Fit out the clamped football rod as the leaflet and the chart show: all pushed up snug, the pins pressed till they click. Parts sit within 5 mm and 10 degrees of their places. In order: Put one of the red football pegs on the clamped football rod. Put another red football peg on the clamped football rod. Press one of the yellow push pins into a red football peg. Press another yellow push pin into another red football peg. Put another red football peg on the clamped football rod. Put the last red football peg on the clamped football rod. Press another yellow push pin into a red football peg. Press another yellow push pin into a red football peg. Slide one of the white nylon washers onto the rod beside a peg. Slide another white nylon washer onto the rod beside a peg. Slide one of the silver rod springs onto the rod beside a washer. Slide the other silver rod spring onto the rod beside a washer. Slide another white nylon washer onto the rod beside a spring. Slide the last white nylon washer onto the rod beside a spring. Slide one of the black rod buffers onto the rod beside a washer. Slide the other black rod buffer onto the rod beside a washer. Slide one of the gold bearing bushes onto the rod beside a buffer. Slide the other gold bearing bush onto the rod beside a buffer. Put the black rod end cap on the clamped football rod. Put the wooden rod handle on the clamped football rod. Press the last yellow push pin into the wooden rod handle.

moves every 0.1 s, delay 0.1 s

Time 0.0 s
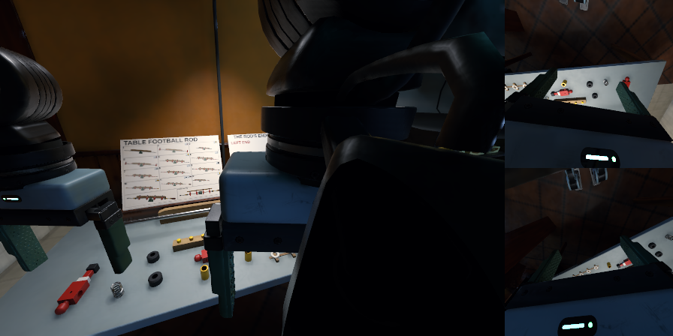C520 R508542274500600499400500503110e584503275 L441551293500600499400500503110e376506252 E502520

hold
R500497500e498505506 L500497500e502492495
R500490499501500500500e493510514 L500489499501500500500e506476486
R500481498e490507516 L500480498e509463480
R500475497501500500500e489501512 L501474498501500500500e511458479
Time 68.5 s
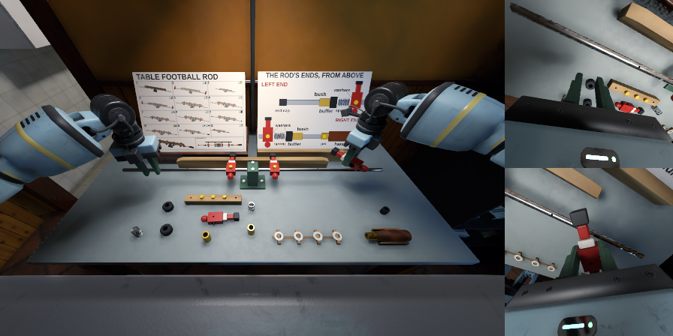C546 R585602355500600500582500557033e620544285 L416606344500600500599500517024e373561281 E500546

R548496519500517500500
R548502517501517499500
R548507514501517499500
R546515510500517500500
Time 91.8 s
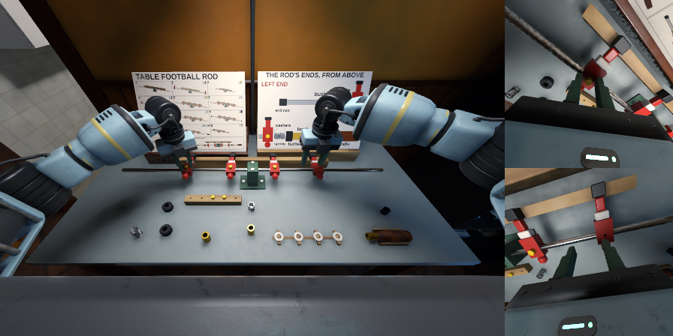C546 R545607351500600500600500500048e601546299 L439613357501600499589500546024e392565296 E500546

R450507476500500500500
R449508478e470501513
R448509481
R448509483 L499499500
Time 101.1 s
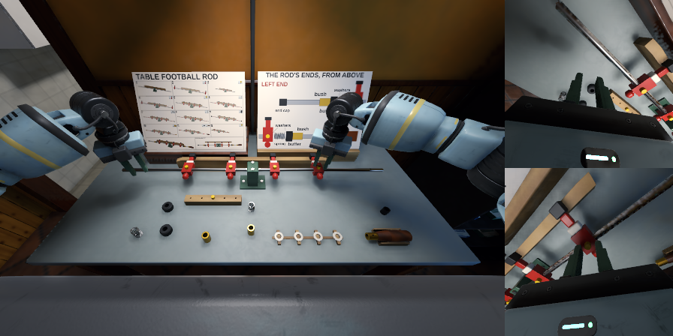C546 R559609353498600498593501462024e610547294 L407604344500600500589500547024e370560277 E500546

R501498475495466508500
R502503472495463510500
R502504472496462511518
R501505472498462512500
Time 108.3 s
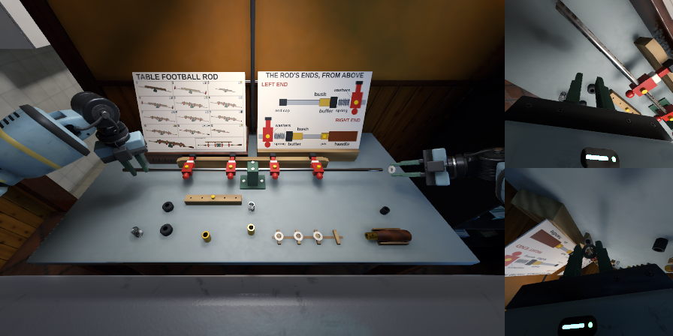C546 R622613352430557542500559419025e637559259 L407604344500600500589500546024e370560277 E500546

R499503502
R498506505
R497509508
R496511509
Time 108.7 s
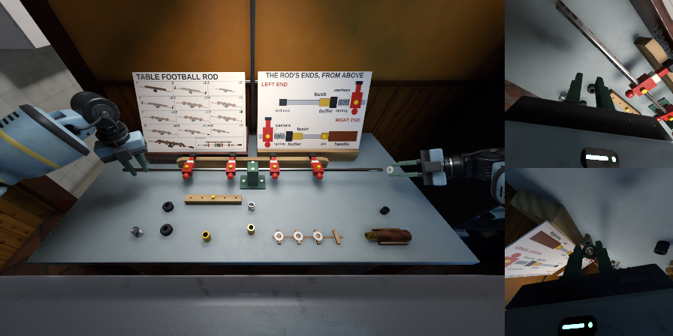C546 R621615354429557542500559419025e636560261 L407604344500600500589500547024e370560277 E500546

R494510507
R494506504
R494502502
R494501501
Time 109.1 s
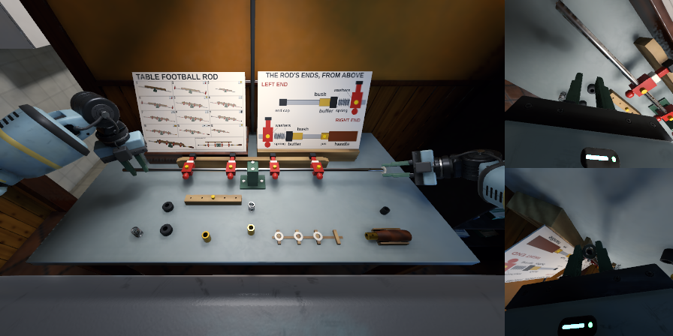C546 R619618356429557542500559419025e634562263 L407604344500600500589500547024e370560277 E500546

R496500500
R496501500
hold
hold
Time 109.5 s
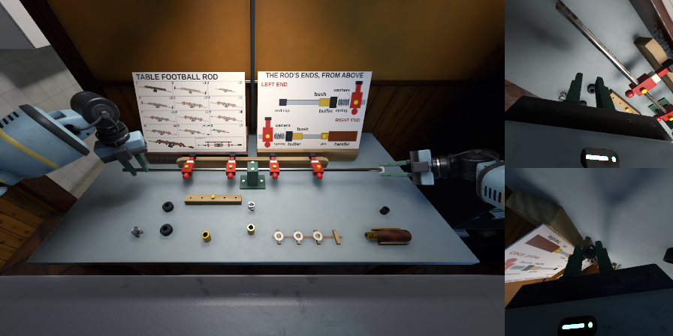C546 R618618356429557542499559419025e635562263 L407604344500600500589500547024e370560277 E500546

R499501500
hold
R498501500
R492501499
R483501499
R469501500
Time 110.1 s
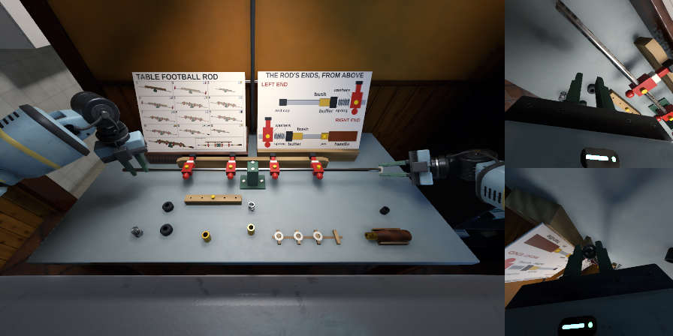C546 R615618356429557542499559419025e636561262 L407604344500600500589500547024e370560277 E500546

R458502500
R451502500
R449502500499500500500
R448502500
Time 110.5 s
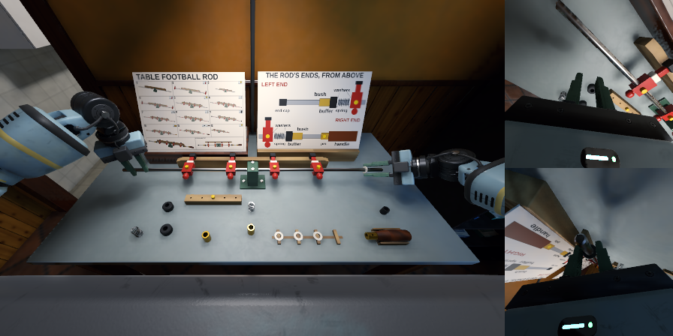C546 R597618356430557542499559419025e636560260 L407604344500600500589500547024e370560278 E500546

R448502500
R449502499
R452502499e495497513
R462502500
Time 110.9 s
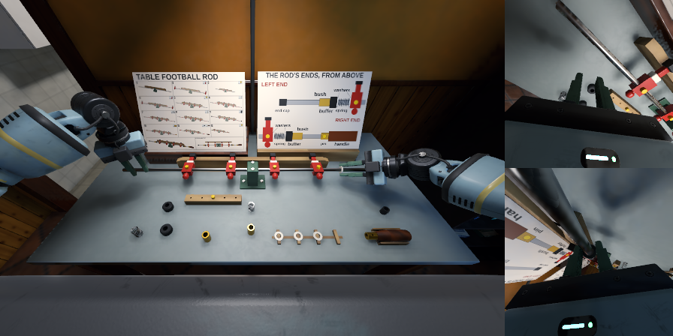C546 R575618356429557543499559419025e635560264 L407604344500600500589500547024e370560278 E500546

R471502500
R483502500
R492502500
R496502500
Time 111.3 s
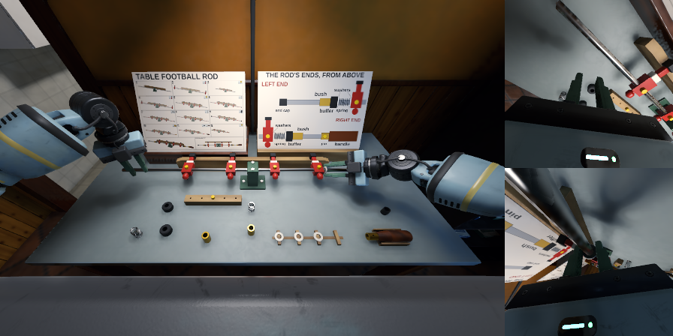C546 R564617356429557542499559419025e634559266 L407604344500600500589500547024e370560277 E500546

hold
hold
R500500500500500500500
hold
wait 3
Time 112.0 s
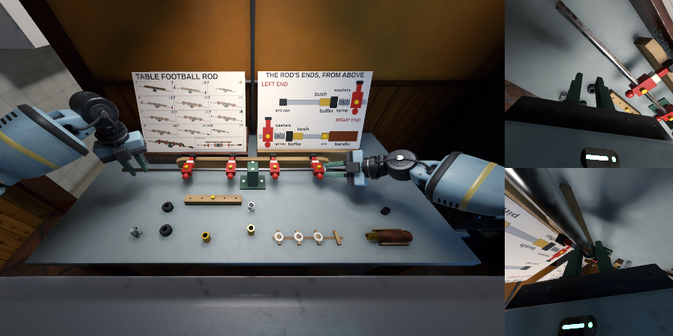C546 R564617356430557543499559419025e633559266 L407604344500600500589500547024e370560277 E500546

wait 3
R500500500500500500513 L501500500
L507500497501501500500
L516501494503503500500
L529503490506504500500
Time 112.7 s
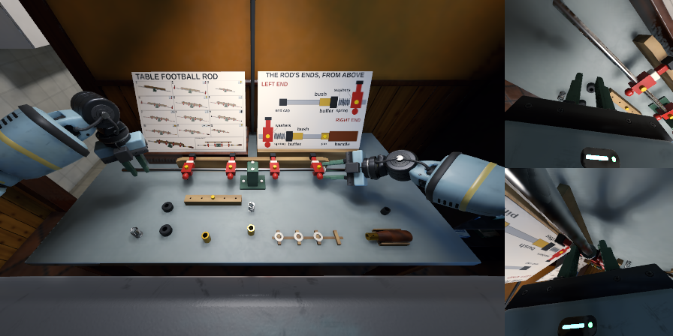C546 R564617355430557543499559419038e634559266 L410604343500600502589499545024e370561277 E500546

L540504486508505500500
L546505484509505500500
L547506483509505501518
L548507482509506501500
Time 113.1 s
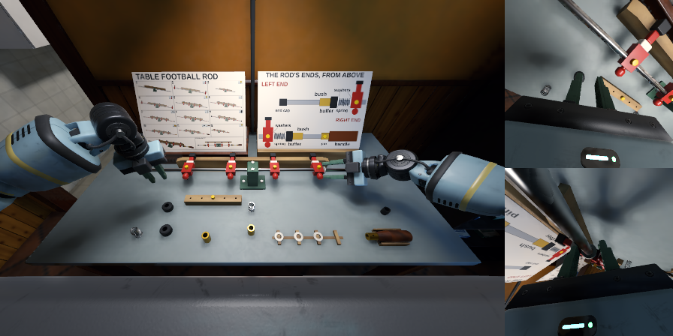C546 R564617356430557543499559419038e634559266 L429606336500599515593495537024e372564278 E500546

L548507483510506501500
R501498498 L548508483510506501500
R502495495499500500500 L548508483509506501500
R504488490 L548508483509506501500e527512521
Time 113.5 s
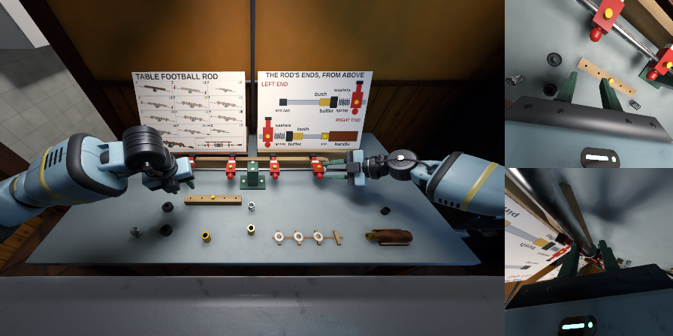C546 R564616355430557542499559419038e634558265 L451609328500595530596491527042e380570284 E500546

R508482487 L549508483509506502500e532512523
R516478486 L548508482510505502500
R522477486 L549508482510505502500e541508524
R526479487 L549509482509506503500e545494528
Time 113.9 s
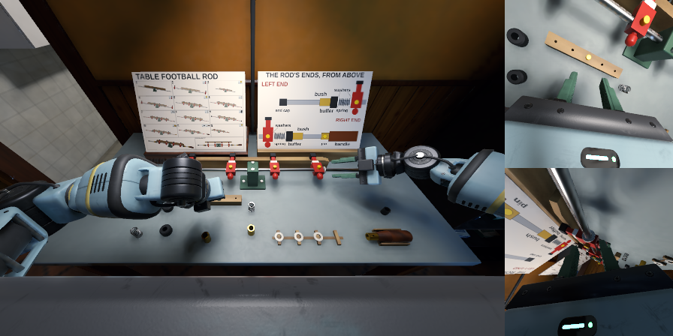C546 R571607349430557542499558419038e639553257 L472613320500590544598491518042e396575295 E500546

R528482490 L549509483509506503500e550483530
R522488493 L549510483509505503500e556479528
R514493495 L548510483509505503500e563477523
R507496498 L548510483510505503500e568475517
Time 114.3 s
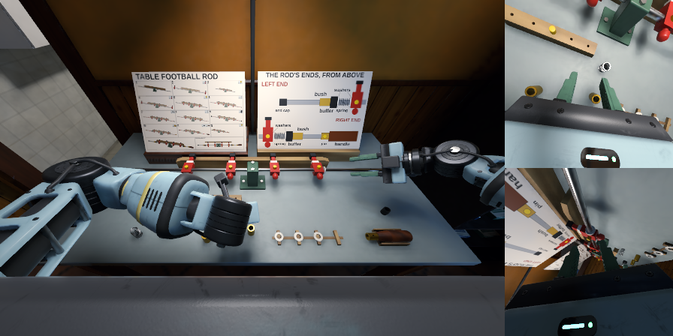C546 R580601345430557542499559419038e641551250 L494617312500582557599494509042e421566307 E500546

L547511482509505503500e572475510
L546511482509505504500e573475503
L542511484508504504500e567484495
L531508488506503502500e546496492
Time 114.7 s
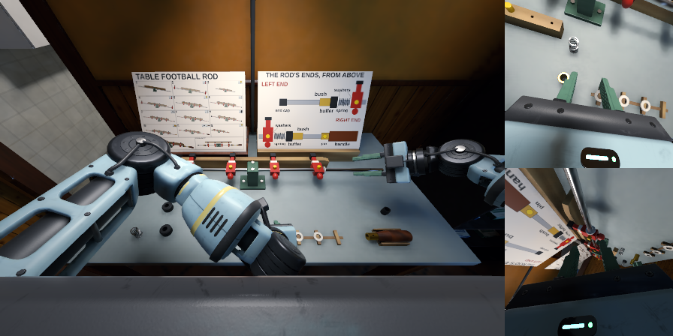C546 R581601345430557542499558419038e641551250 L514622305500573568600499501042e452557308 E500546

L519506492504502501500
L509503496
hold
hold
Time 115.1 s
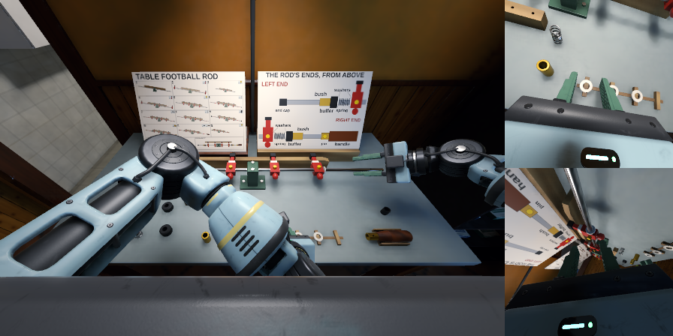C546 R581601345430557542499558419038e641551249 L519623303500571571600500500042e460558306 E500546

R500500500
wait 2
L500503501
L500507501
L500511501
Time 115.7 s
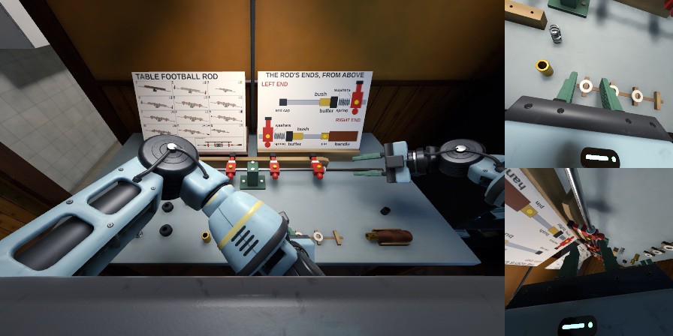C546 R581601345430557542499558419038e641551249 L519625303500571571600500499042e459559306 E500546

L500514501
L500512500
L500508500
L500504500
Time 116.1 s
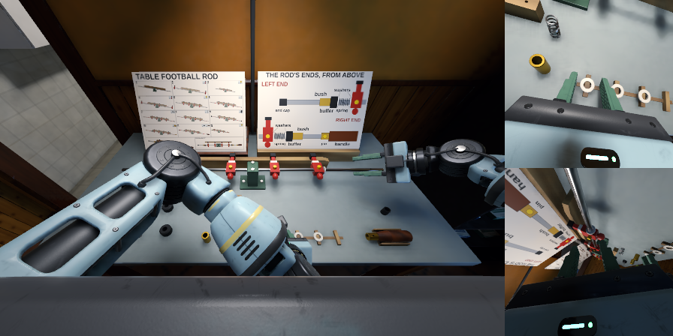C546 R581601345430557542499558419038e641551250 L519629303500571571600500499042e460561305 E500546

hold
hold
L500500500500500500460
L500500500500500500460
L500500500500500500463
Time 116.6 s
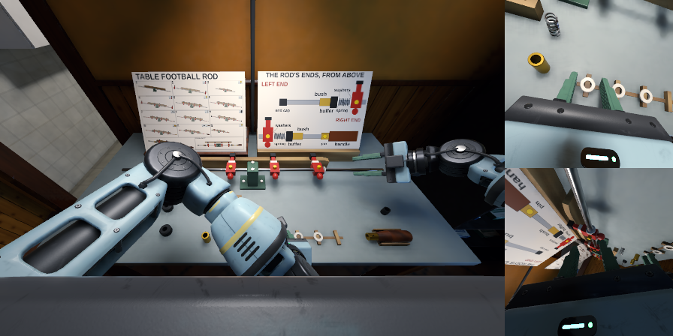C546 R581601345430557542499558419038e641551250 L519630303500571571600500499029e460562305 E500546

hold
hold
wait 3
L498496500
L495490501499499498500
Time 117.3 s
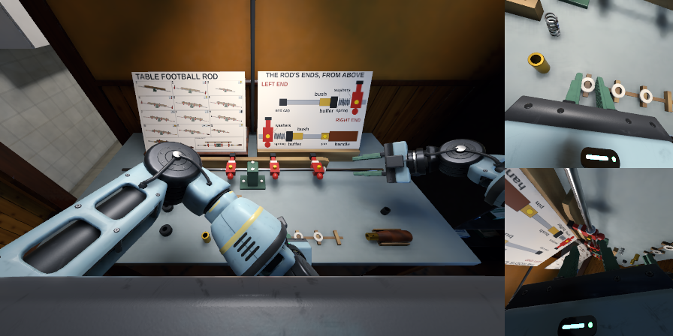C546 R581601345430557542499558419038e641551250 L519630303500571571600500499025e460561305 E500546

L487482505499498494500
L476476509498497491500
L466474512497495488500e449482510
L459475514497494486500e437482507
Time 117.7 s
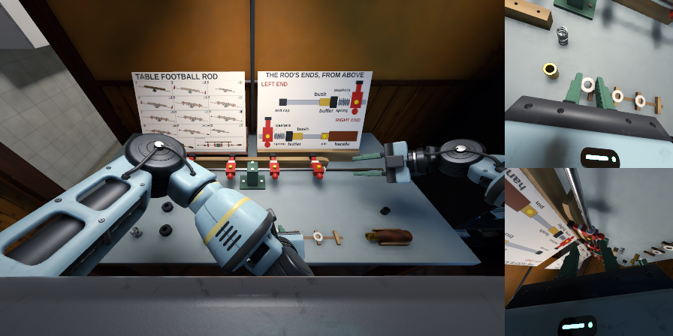C546 R581601345430557542499558419038e641551250 L511621306505572569599489503025e444555309 E500546

L456479515497494485500e429485501
L455482516496494485500e424488493
L454483516496494485500e421489484
L453485516495494485500e421490474
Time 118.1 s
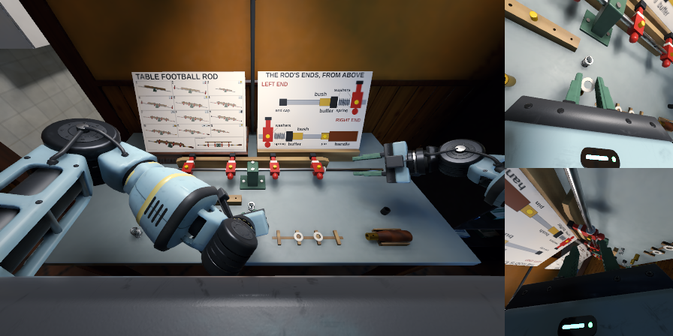C546 R581601345430557542499558419038e641551250 L492612313516574566594468514025e411549306 E500546

L453487516495494486500e422492464
L453488516495494486500e426493455
L453488517495494486500e432493447
L453491516494494486500e440496442
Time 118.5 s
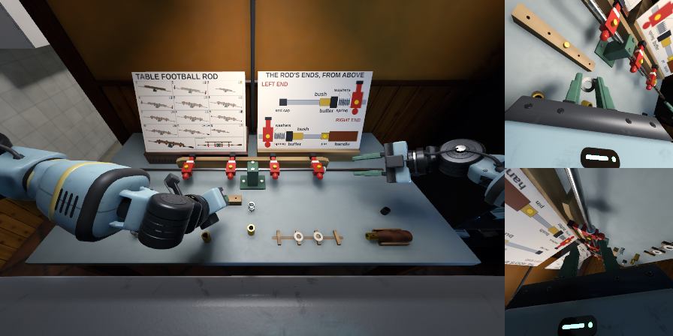C546 R581601345430557542499559419038e641551250 L471606320526574562583450525025e378546288 E500546

L452491516494494486500e450496439
L452493517494494486500e458498440
L452494517494494486500e469498445
L452496517493494486500
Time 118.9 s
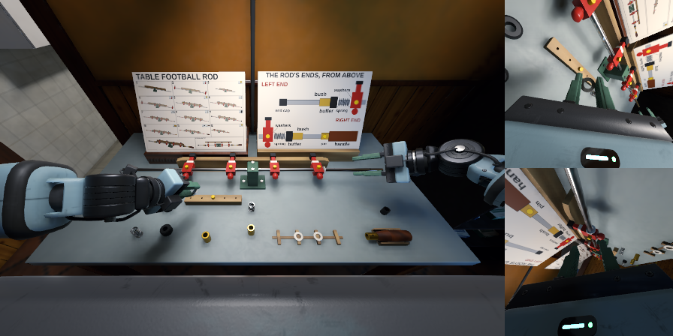C546 R581601345430557542499558419038e641551250 L450603328537573558567436538025e360545262 E500546

L453495517493495486500
L453497516492495487500
L453498516492495487500
L453499516492495487500
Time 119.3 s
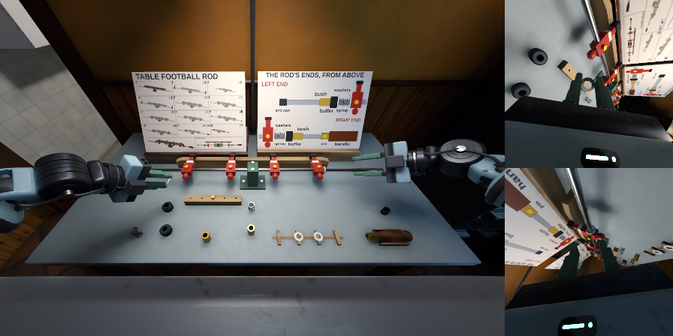C546 R581601345430557542499559419038e641551250 L429601335547571553549429551025e354546247 E500546

L453501516492495487500
L452502516492495487500
L452503517491495487500
L453505517491495487500
